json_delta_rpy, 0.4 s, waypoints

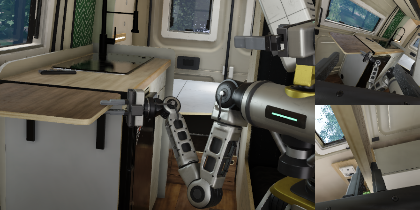R 316 -509 909, 92 -39 0, 0 0 -100, 16. L 341 101 1179, 0 -100 -7, -98 -2 19, 110. Camera 962 624 1212, -59 -78 -22, -81 59 7

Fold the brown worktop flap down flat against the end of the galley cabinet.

{"right": {"position": {"x": 0.0, "y": 0.0, "z": -13.9}, "rotation": {"roll": -2.9, "pitch": 3.3, "yaw": -0.1}, "grip": 0.00}, "left": {"position": {"x": 0.2, "y": -0.4, "z": 0.2}}}
